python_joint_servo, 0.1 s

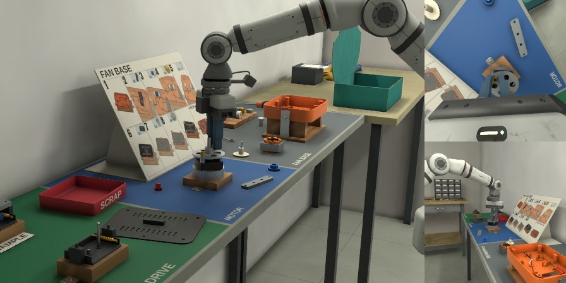R joints -39 43 67 0 71 -32, 571 417 90, 0 0 -100, -94 33 0, 15. Torso joints 362. Camera -414 1533 498, 64 -72 -26, -74 -67 2
arm.servo_j([-0.684, 0.743, 1.168, 0.002, 1.233, -0.551])
arm.gripper.move(0.015)
torso.move(0.362)

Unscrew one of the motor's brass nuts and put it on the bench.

arm.servo_j([-0.683, 0.742, 1.168, 0.003, 1.233, -0.055])
